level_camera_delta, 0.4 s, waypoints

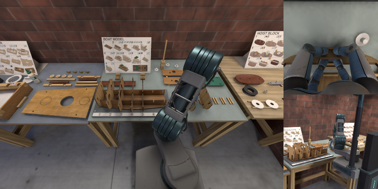R 337 670 494, 0 100 0, 70 0 71, 26, tips 0 -22 157, 23 0 157, 0 23 157, -23 0 157. Base. Head 0 52. Camera 665, 0 78 62, 100 0 0

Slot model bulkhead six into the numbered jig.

R500500500500500500490t500506500i495500500m500495500r505500500
